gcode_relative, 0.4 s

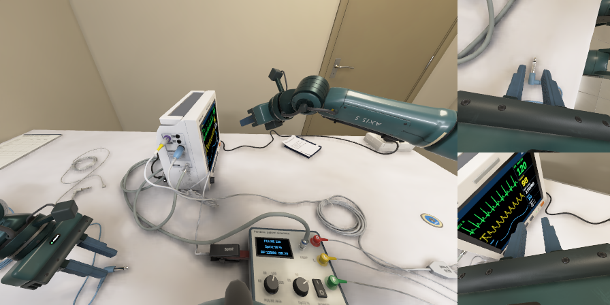R 595 -35 219, 63 54 -55, 65 -76 -1, 26. L 249 275 40, 6 -55 -83, -100 -9 -1, 27. Base. Camera 118 4 423, 82 4 -57, 5 -100 0

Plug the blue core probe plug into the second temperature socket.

T2 G91 G1 X-0.7 Y-1.6 Z-9.5 A0.0 B0.0 C-0.5 S27.0
